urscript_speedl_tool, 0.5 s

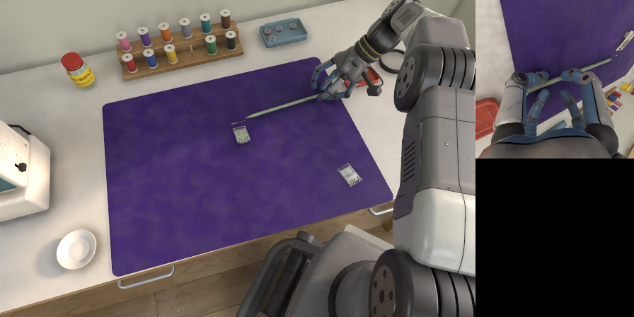R 191 593 500, -54 83 -10, -77 -45 45, 31, tips 0 -22 122, 22 0 123, 0 23 123, -22 0 123. Camera 617, -3 88 47, 100 4 0

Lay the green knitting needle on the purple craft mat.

speedl(in_tool([-0.004, -0.004, 0.001, 0.00, 0.00, 0.00]), a=5)
rq_move(210)
set_thumb([0.000, 0.011, 0.001])
set_index([-0.010, 0.000, 0.000])
set_middle([0.000, -0.009, -0.001])
set_ring([0.010, 0.000, 0.000])
